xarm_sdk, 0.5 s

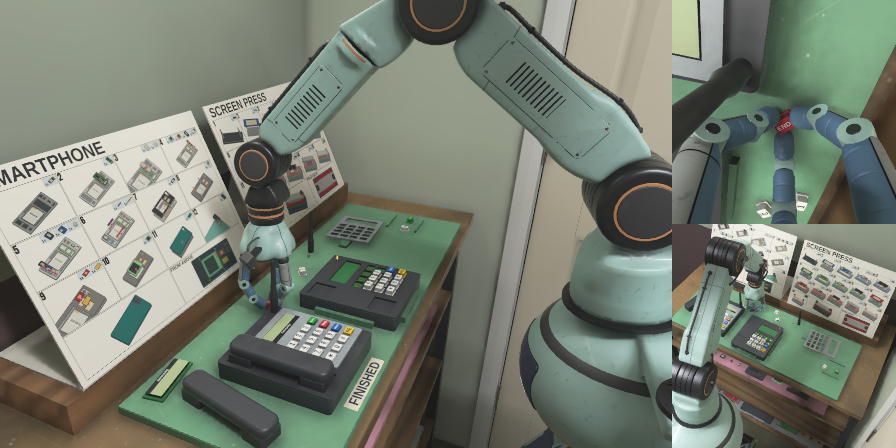R 508 64 30, -4 6 -100, 92 -39 -6, 13, tips 0 -13 147, 12 7 147, -14 8 147. Base. Camera 159 755 526, 29 -86 -41, -95 -32 2
arm.set_servo_cartesian([508.2, 63.5, 29.7, -176.6, -2.3, 66.8])
arm.set_gripper_position(77)
arm.move_thumb(0.0, -13.3, 147.0)
arm.move_index(12.1, 7.3, 147.0)
arm.move_middle(-13.8, 8.1, 147.2)
base.move(0.0, 0.0, 0.0)

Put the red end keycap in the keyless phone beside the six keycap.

arm.set_servo_cartesian([503.6, 59.1, 50.6, -176.3, -2.1, 63.1])
arm.set_gripper_position(0)
arm.move_thumb(0.0, -11.1, 145.7)
arm.move_index(9.6, 5.7, 145.7)
arm.move_middle(-9.5, 5.8, 145.9)
